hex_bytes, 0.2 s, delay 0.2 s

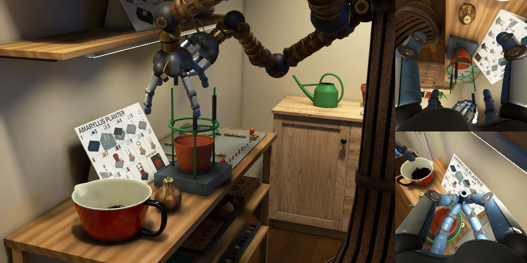R -68 346 1944, -73 61 -31, 3 48 87, 12, tips 0 -20 177, 19 4 178, 1 12 174, -12 -1 175. L -65 378 1649, 8 92 39, -82 28 -50, 195, tips 0 110 179, 110 0 179, 0 -110 179, -110 0 179. Base. Camera 775, 0 29 96, 100 0 0

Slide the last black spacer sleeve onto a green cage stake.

82080D82180B8107F8FFF800800800800800800800800800800800800800800800800800800000800800800800800800800800800800800800800800800
